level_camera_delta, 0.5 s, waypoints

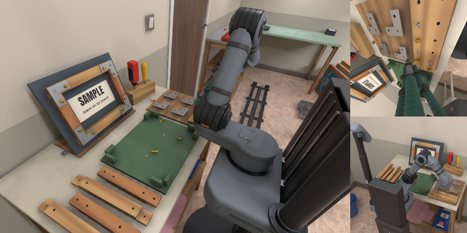R 148 499 758, -60 80 -2, 78 59 20, 16. Base. Camera 582, 4 62 79, 100 -7 0

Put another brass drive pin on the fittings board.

R541527493486514508498
